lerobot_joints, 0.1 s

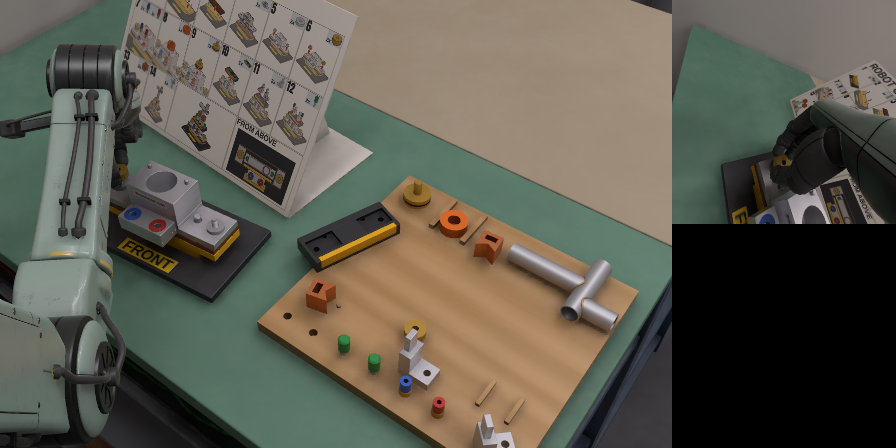R joints -25 22 83 6 -68 -10, 646 306 97, 0 -1 -100, 82 57 0, 16, tips 20 37 149, 31 69 149, 8 75 150, -14 52 67. Torso joints 807. Base. Camera 15 -265 819, 64 25 -73, 36 -93 -1
{"j1.pos": -25.0, "j2.pos": 21.6, "j3.pos": 83.1, "j4.pos": 5.9, "j5.pos": -68.3, "j6.pos": -10.2, "grip.pos": 14, "thumb_x.pos": 19.7, "thumb_y.pos": 37.0, "thumb_z.pos": 148.7, "index_x.pos": 31.0, "index_y.pos": 68.6, "index_z.pos": 149.4, "middle_x.pos": 7.7, "middle_y.pos": 75.4, "middle_z.pos": 149.7, "ring_x.pos": -13.5, "ring_y.pos": 52.1, "ring_z.pos": 67.3, "t1.pos": 807.1, "forward.pos": 0.0, "left.pos": 0.0, "turn_left.pos": 0.0}

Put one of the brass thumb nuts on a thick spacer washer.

{"j1.pos": -25.3, "j2.pos": 21.4, "j3.pos": 82.8, "j4.pos": 4.7, "j5.pos": -67.7, "j6.pos": -8.4, "grip.pos": 1, "thumb_x.pos": 21.2, "thumb_y.pos": 51.0, "thumb_z.pos": 144.7, "index_x.pos": 29.8, "index_y.pos": 63.0, "index_z.pos": 147.4, "middle_x.pos": 7.4, "middle_y.pos": 67.3, "middle_z.pos": 146.7, "ring_x.pos": -13.5, "ring_y.pos": 52.2, "ring_z.pos": 67.3, "t1.pos": 807.1, "forward.pos": 0.0, "left.pos": 0.0, "turn_left.pos": 0.0}
